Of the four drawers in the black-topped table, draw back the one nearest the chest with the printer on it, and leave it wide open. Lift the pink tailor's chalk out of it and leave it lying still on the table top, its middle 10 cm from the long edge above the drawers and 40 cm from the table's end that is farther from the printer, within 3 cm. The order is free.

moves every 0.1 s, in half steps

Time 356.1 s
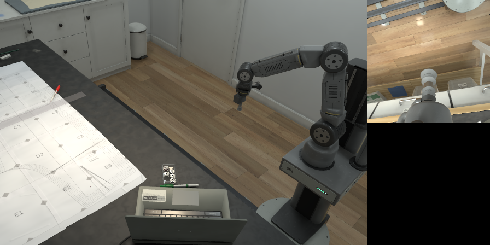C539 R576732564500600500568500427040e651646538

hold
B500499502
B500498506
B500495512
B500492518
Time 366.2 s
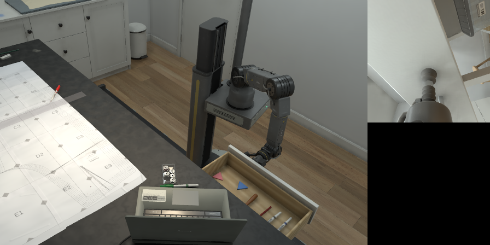C539 R589784522427500432514598484000e616697562

R561502553
R550502542
R540502534
R533500526
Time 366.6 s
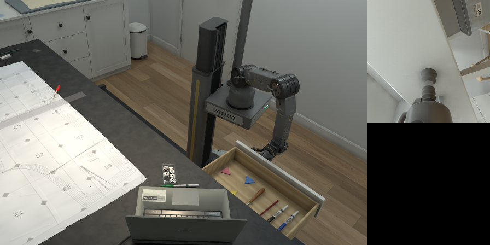C539 R598784529426500432514598484000e622697564

R526500521
hold
hold
hold
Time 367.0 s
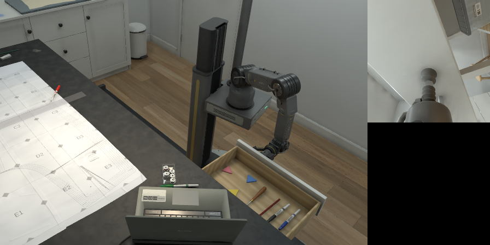C539 R600784531426500432514598484000e623697564

R514488512500500500530
R516474513503500499500
R520456515506502490500e481442520
R521442517513506479500
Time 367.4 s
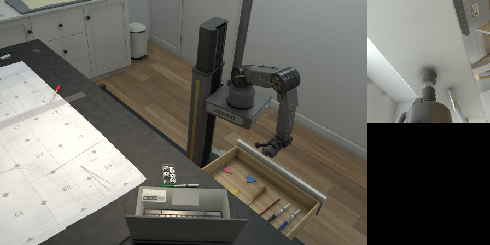C539 R602777533426506433519597487040e621691567

R507432509515510474500
R502428505517510470500
R500426504517510468500
R497426503519510469500
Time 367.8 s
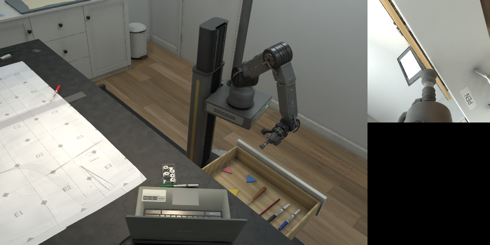C539 R602761534425532442540591498040e610668580

R496426500518510471500
R492428499516510470500
R484428496516510470500
R479430494518510471500
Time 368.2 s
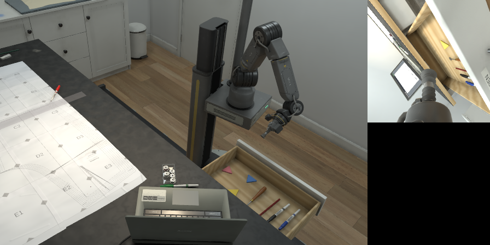C539 R600745533431555453560580505040e600653599

R472434489518512471500
R463440485516512470500
R450454480517510468500
R443472477517508468500
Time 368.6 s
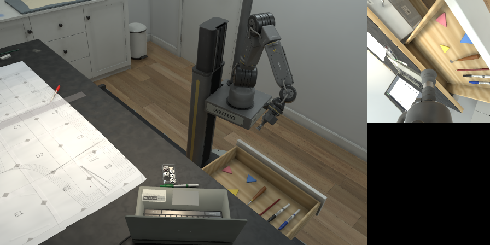C539 R591733530444576467578562509040e594647613

R437494474516508470500
R435514474516510470500
R440534478518510471500e464512462
R447546481518510471500
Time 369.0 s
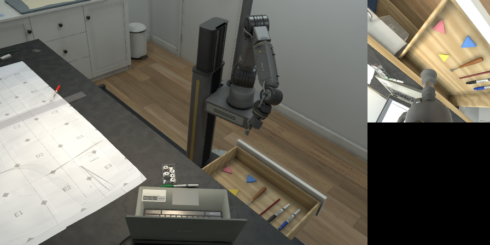C539 R577738525461590482590542510040e588648610

R455556484516510470500
R461562489516510470500
R469566492516510470500
R474568494516510470500
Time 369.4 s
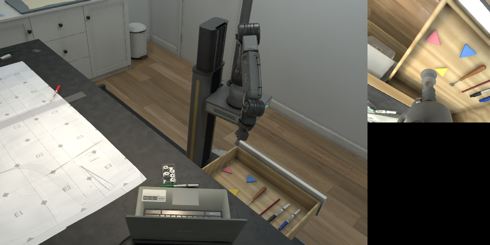C539 R570749522479598494597522507040e578654598

R480570496517510468500
R486572498516508470500
R488578502510506480500e453544457
R492578503506504491500e467538465
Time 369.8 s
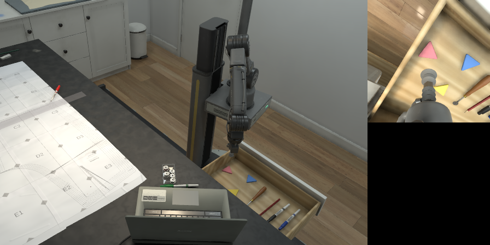C539 R566768522500600507600500501040e567663588

R497560503
R499536502
R499516502
R500504500
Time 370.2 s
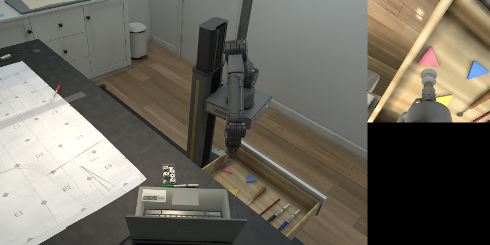C539 R566775522500600507600500501040e565667584

hold
hold
R498510499500500500460
R499524497
R499544497
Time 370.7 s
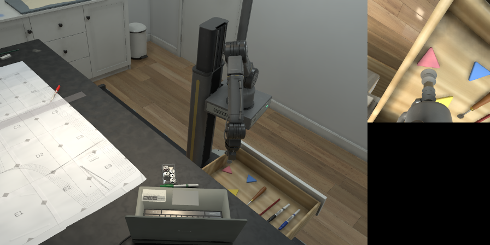C539 R566778522500600507600500501040e565669582

R499558497
R500554500
R500540500
R499528502
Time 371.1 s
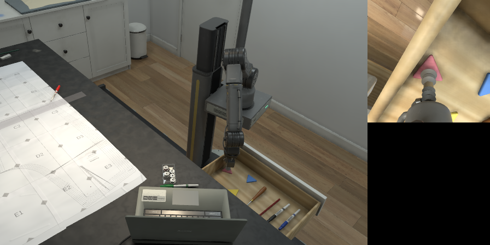C539 R566788522500600507600500501000e564675577

R499520502
R500510500
R500508500
R500496500
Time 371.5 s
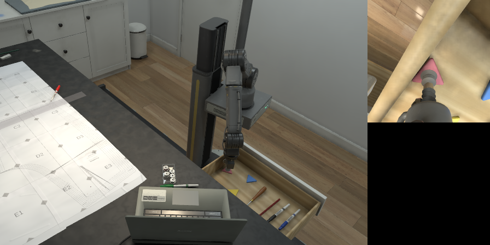C539 R565790522500600507600500501000e564675576

R501478498
R502446496
R502418494e504460538
R505402493498500499500e507454546
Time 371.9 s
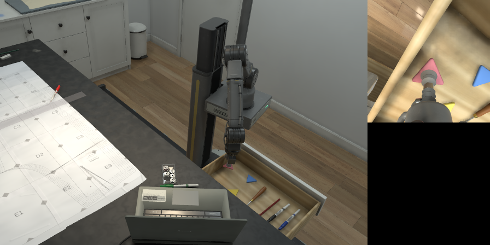C539 R566782521500600507600500501000e565670581

R506394491496500500500e515452549
R507390492496500500500
R509392493494500500500
R509400495494500500500
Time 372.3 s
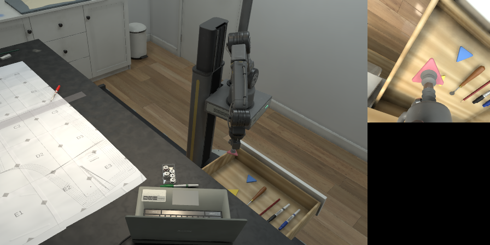C539 R567756519500600503600500501000e569660592

R506412496
R503436497498500499500
R503460499
R500482500
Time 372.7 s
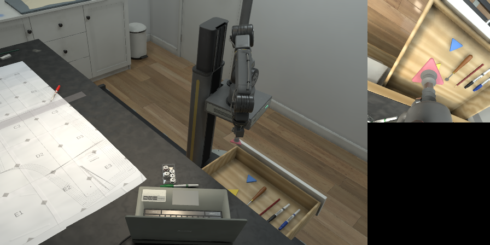C539 R568741519500600500600500501000e572655598

hold
hold
hold
hold
B497500498
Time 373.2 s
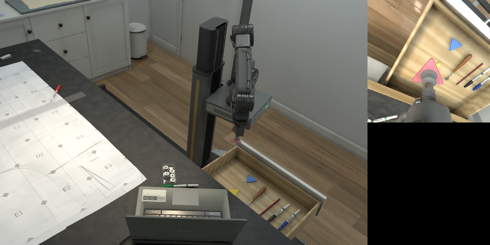C539 R568740519500600501600500501000e572655598

B493501494
B487503490
B482505486
B476505482
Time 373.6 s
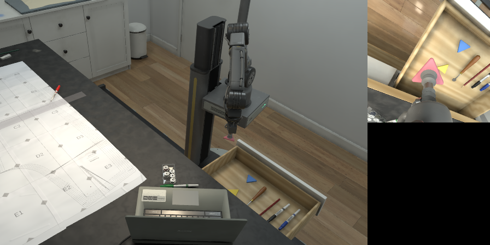C539 R559740524500600501600500497000e568655602

B471505478
B466507474
B461507470
B456506467
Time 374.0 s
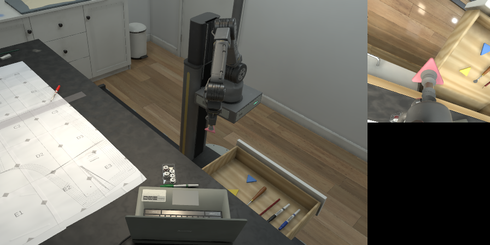C539 R538740538500600501599500489000e554655614

B452505465
B448505462
B444504459
B440502456
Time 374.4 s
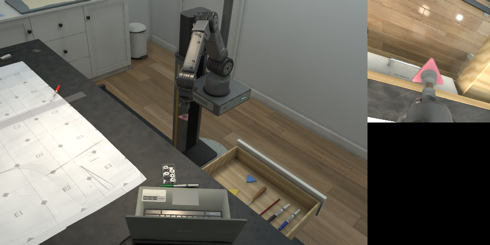C539 R507740559500600500597500477000e533655633

B436500454
B433497453
R500500500500500502500 B431495452
B430493451
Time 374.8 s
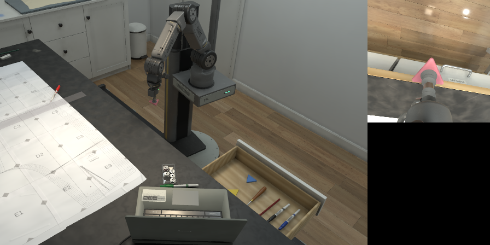C539 R470740588500600500593500463000e507655657

B429490450
B429487450
B430484450
B431481450
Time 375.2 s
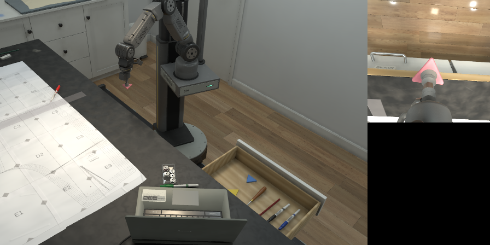C539 R431740622500600500586500449000e479655685

B433479451
B436478452
B438476453
B442474455
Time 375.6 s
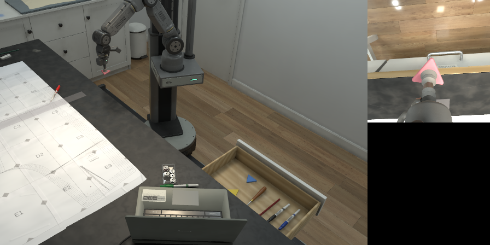C539 R397740656500600500578500437000e454655712

B446474457
B451475459
B455474462
B459475465
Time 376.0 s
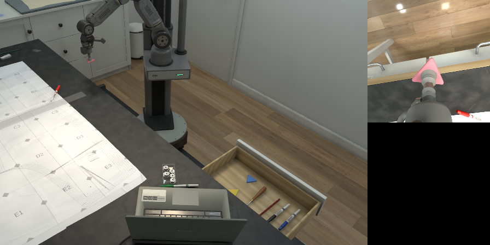C539 R370740685500600500569500428000e433655734

B464477468
B469478471
B473480474
B477483478
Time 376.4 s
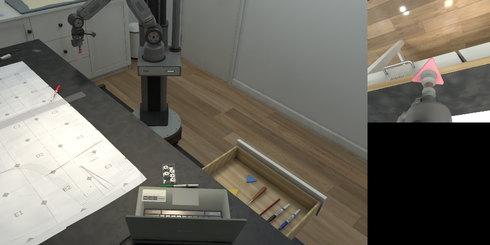C539 R354740704500600500564500423000e419655751

B482486483
R501500497 B487489487
B491493490
B495496494
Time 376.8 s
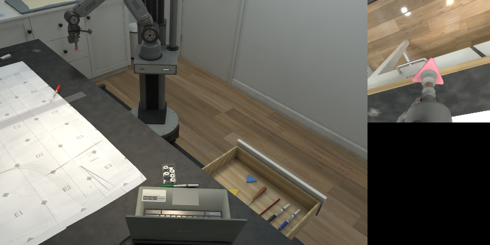C539 R345740715500600500560500420000e412655758

hold
hold
hold
hold
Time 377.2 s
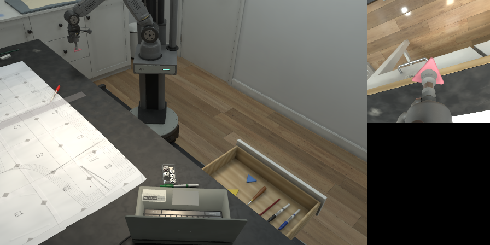C539 R345740715500600501560500420000e412655759

R490500495
R477500486
R458504474
R440506464
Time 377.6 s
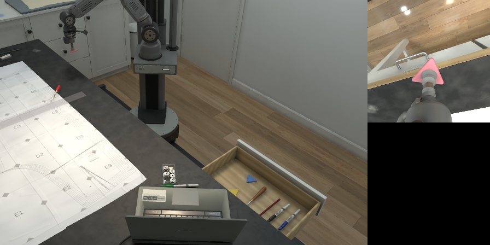C539 R338741711500600501560500420000e407658757

R425508455
R419510449
R416518448
R417526450
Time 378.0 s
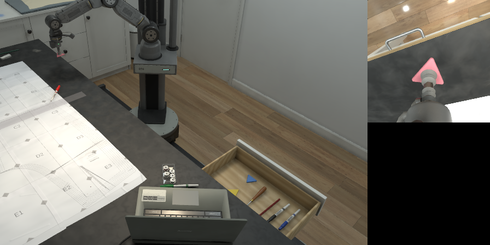C539 R320744700501600501560500420000e393672749

R428538455
R443548465
R466546479498500501500
R485540491
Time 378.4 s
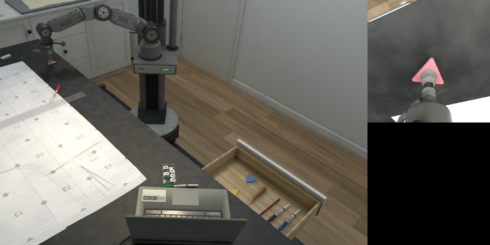C539 R310753694501600500560500420000e383690740

R494530499
R497520499500500500530
R500510500
R500510500500500500500
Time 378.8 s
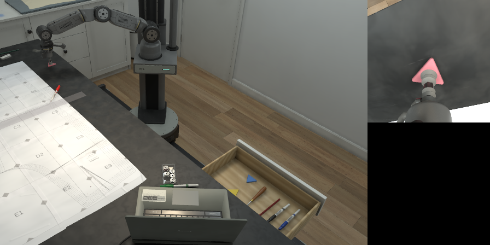C539 R310756693500600500560500420000e382692739

hold
hold
hold
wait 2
R500490500
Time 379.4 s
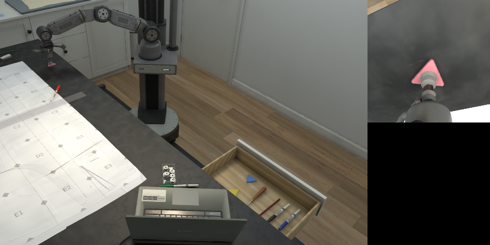C539 R310757693500600500560500420040e382692739

R501472502
R505446504
R508422509
R513414513e516462518
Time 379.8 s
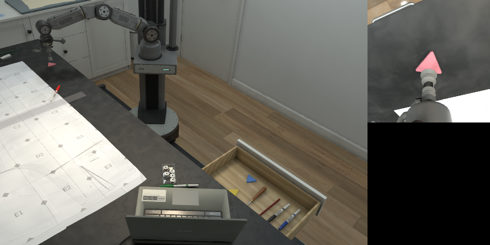C539 R310746694500600500560500420040e384687740

R519420516
R517442516
R514464510
R506486506
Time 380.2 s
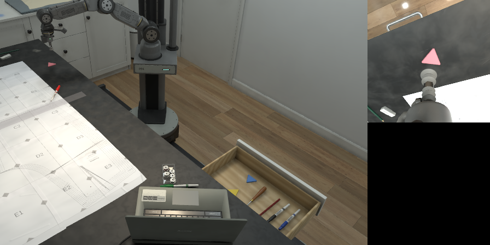C539 R314733697500600500560500420040e388680744

hold
hold
R500500500
hold
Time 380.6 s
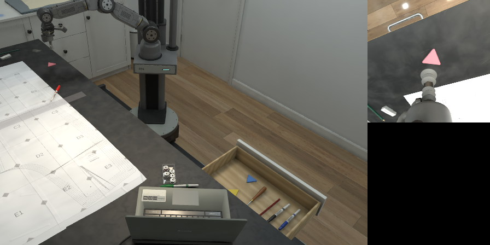C539 R314732698500600500560500420040e388679744

hold
hold
hold
hold
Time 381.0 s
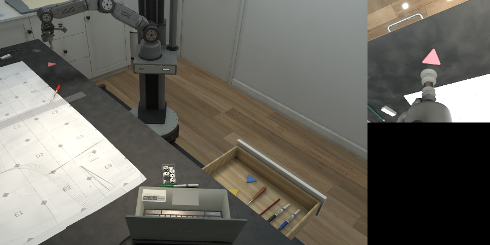C539 R314732698500600500560500420040e388679744

done
